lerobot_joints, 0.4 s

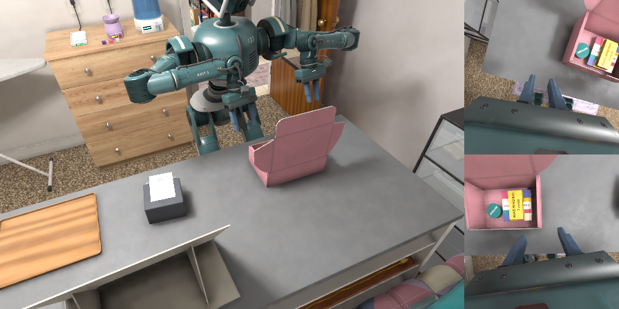R joints 103 43 -88 128 83 -90 81, 400 -123 168, 36 2 -93, 7 -100 1, 63. L joints 87 59 -71 138 80 -98 76, 373 199 161, 37 0 -93, 0 -100 0, 26. Torso joints 365. Base. Camera 1166 -550 805, -67 33 -66, 46 89 -3
{"right_j1.pos": 102.9, "right_j2.pos": 42.8, "right_j3.pos": -88.1, "right_j4.pos": 128.2, "right_j5.pos": 83.2, "right_j6.pos": -89.7, "right_j7.pos": 81.1, "right_grip.pos": 57, "left_j1.pos": 87.2, "left_j2.pos": 58.8, "left_j3.pos": -71.1, "left_j4.pos": 138.2, "left_j5.pos": 79.6, "left_j6.pos": -97.5, "left_j7.pos": 76.3, "left_grip.pos": 23, "t1.pos": 365.0, "forward.pos": 0.0, "left.pos": 0.0, "turn_left.pos": 0.0}

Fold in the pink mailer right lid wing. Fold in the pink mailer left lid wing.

{"right_j1.pos": 103.3, "right_j2.pos": 45.3, "right_j3.pos": -84.5, "right_j4.pos": 120.0, "right_j5.pos": 89.5, "right_j6.pos": -87.8, "right_j7.pos": 54.2, "right_grip.pos": 57, "left_j1.pos": 89.2, "left_j2.pos": 55.3, "left_j3.pos": -69.1, "left_j4.pos": 128.6, "left_j5.pos": 84.6, "left_j6.pos": -96.5, "left_j7.pos": 57.4, "left_grip.pos": 26, "t1.pos": 365.0, "forward.pos": 0.0, "left.pos": -0.1, "turn_left.pos": 0.0}
